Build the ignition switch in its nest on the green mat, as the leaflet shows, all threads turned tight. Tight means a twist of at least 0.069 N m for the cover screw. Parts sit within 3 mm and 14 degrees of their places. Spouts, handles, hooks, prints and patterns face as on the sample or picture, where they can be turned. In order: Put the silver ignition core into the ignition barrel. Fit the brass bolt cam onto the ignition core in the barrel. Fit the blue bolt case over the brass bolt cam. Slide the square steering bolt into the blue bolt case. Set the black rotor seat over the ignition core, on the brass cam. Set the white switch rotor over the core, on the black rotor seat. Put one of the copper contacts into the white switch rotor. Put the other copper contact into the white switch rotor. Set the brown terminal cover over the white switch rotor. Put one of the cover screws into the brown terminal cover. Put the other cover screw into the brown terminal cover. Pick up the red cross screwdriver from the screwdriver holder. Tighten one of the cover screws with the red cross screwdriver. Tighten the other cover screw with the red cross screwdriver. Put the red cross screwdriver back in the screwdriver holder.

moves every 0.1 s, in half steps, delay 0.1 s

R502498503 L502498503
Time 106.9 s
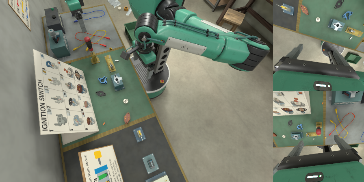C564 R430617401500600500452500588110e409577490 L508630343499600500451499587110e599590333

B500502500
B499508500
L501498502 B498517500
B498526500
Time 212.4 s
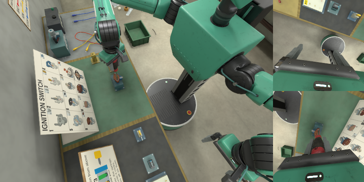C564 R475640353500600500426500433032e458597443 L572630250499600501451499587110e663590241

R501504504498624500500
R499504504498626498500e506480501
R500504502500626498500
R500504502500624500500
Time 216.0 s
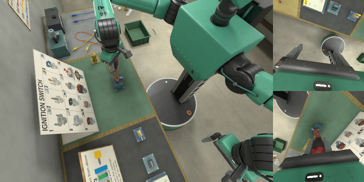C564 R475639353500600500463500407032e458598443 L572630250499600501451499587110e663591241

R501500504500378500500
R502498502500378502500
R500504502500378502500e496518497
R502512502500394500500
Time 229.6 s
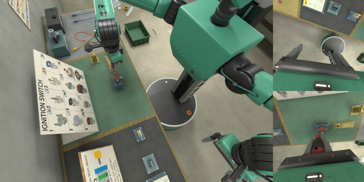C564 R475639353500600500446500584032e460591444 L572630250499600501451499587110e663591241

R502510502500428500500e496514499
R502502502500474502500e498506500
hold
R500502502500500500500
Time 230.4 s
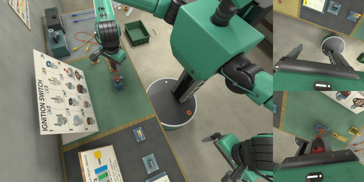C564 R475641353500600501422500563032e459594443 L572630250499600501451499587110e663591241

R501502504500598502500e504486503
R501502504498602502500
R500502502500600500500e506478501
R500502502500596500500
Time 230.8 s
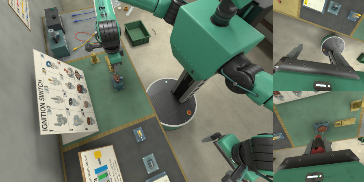C564 R475641353500600500473500596032e460592444 L572630250499600501451499587110e663590241

R500502502500576500500
R499502504500550502500
R499502504500538502500
R499502504500536502500
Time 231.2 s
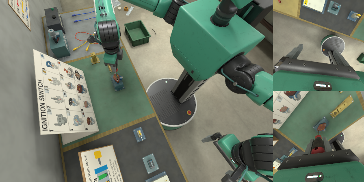C564 R475641353500600500520500598032e461589444 L572630250499600501451499587110e663590241

R499502504500534502500
R500498502500500500500
hold
R502498502
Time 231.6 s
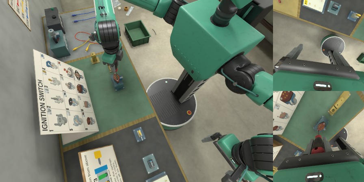C564 R475641353501600500530499595032e461588444 L572630250499600501451499587110e663590241

hold
hold
R501500504
R501504504500506500500
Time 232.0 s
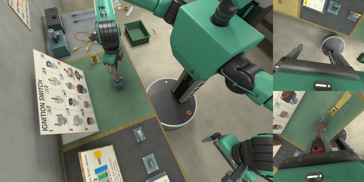C564 R475641353500600500530500596032e461588444 L572630250499600501451499587110e663591241

R502504502500538500500
R500504502500568500500
R500504502500554500500
Re502494500
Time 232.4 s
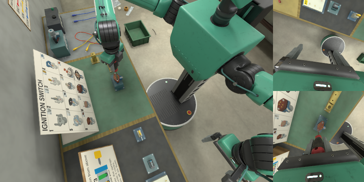C564 R475641353500600500556500583032e461588444 L572630250499600501451499587110e663591241

R499504504500506500500
hold
R499502504
R501492504500498500500
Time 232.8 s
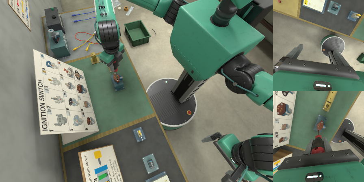C564 R475641353500600500560500580032e461587444 L572630250499600501451499587110e663590241

R501480504500490500500
R501476504500456500500
R501480504500418502500
R499486506500398502500e496512501
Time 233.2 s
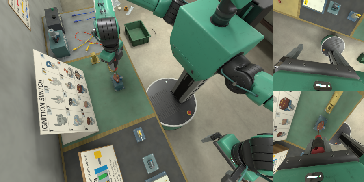C564 R475638353500600500541500591032e461586444 L572630250499600501451499587110e663591241

R498488508500394500500
R498488510500392500500
R498488510500392500500
R498490510500392502500e495516503
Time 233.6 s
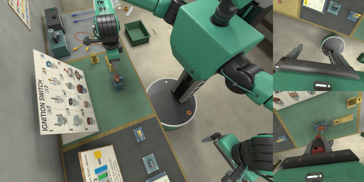C564 R474636354500600500464500593032e460590445 L572630250499600501451499587110e663591241

R498492512500392502500e497514504
R498494512502390502500e496518501
R498494512502392500500e495520503
R498492512500392500500e497516505
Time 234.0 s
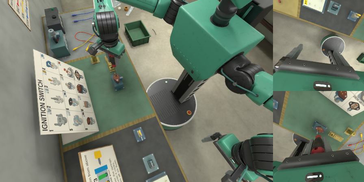C564 R473634356499600500408499539032e459594446 L572630250499600501451499587110e663591241

R497494514500392500500
R497496514500392502500
R498496512500392500500
R498496512500392500500e497518505
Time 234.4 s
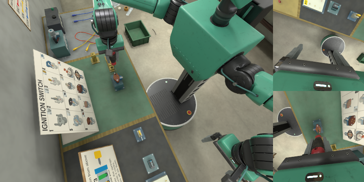C564 R473634358500600499407500462032e459598448 L572630250499600501451499587110e663591241

R498496512500392500500e498512508
R499498514500392502500e499512506
R497498514500392502500e502496509
R497498514500392502500e503492513
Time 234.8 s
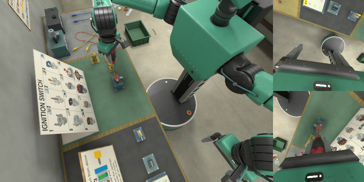C564 R472634360500600500462500408032e458601449 L572630250499600501451499587110e663591241

R497498514500392500500e500506508
R497500514500390500500e498520502
R496502511500392500500e502498509
R498504510500392502500e504490511
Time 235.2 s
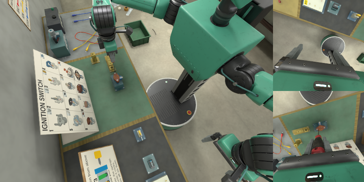C564 R471634363501600500549500413032e459602452 L571630250499600501451499587110e663591241

R500504510500394502500e501502506
R500506510500398500500e498516502
R498508508500412500500
R499512506500440500500
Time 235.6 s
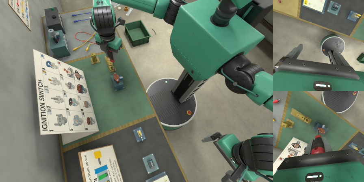C564 R471635364501600500592500460032e459602453 L572630250499600501451499587110e663591241

R501512504500466500500
hold
R502500502
R502498502500500500500
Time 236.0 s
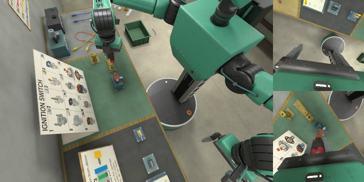C564 R470638364501600500598500481032e458605453 L572630250499600501451499587110e663591241

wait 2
R502502502
R500506502
R500512502
R502512502500508502500
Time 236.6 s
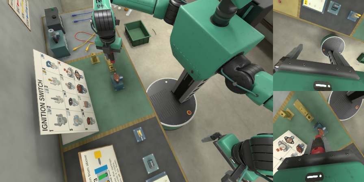C564 R470639364501600501598500481032e458606453 L572630250499600501451499587110e663591241

R502508502500550502500
R499506504500594500500e502492500
R499506504500616500500
R499504504500622500500e504482503
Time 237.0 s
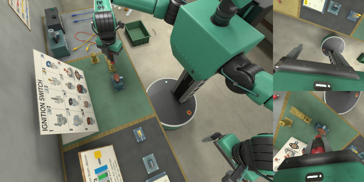C564 R470640364500600500586500449032e459606454 L572630250499600501451499587110e663591241

R502504502502624500500
R502504502502624500500
R502504502500622500500e504482501
R501504504500624500500
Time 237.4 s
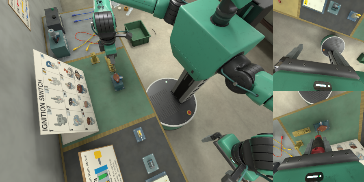C564 R470640364500600501503501400032e459601455 L572630250499600501451499587110e663590241

R501504504500624500500
R502504502500624500500e502488498
R500504502500622500500
R500504502500624500500e504482501
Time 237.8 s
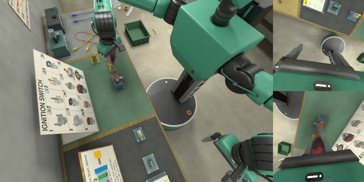C564 R470640364500600500424500435032e460598455 L572630250499600501451499587110e663590241

R500504502500624500500
R502504502500624502500e505478503
R502504502500622502500
R500504502500622502500
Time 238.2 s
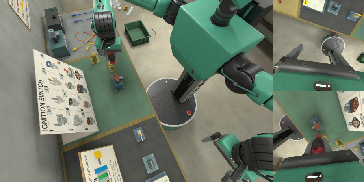C564 R470640364500600501400500508032e461594456 L572630250499600501451499587110e663590241

R500504502500624500500e505480503
R499504504500624500500
R499504504500624502500
R499504504500622502500e506482501
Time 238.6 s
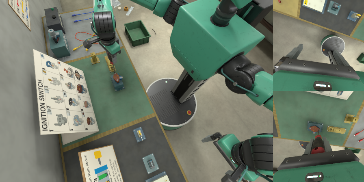C564 R470640364501600501444500583032e462590456 L572630250499600501451499587110e663590241

R499504504500622502500
R499504504500624502500e509476498
R500504502502626502500
R500502502502618502500
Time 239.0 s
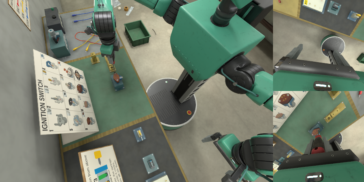C564 R470640364501600500529500596032e464586457 L572630250499600501451499587110e663590241

R499496504502574502500
R499488504e504486499
R499486504500490502500e502492500
R504500503500500500500e498504498
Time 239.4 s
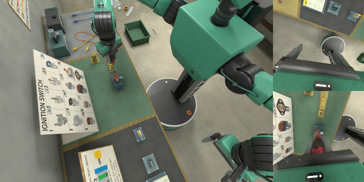C564 R470640364501600501575499566032e465583456 L571630250499600501451499587110e663590241

hold
hold
hold
hold
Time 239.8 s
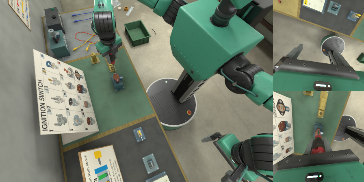C564 R470640364501600501575499566032e465583456 L572630250499600501451499587110e663591241

R502500502
R502504502500506500500
R502502502500538500500
R501502504500566500500
R499502504500552500500
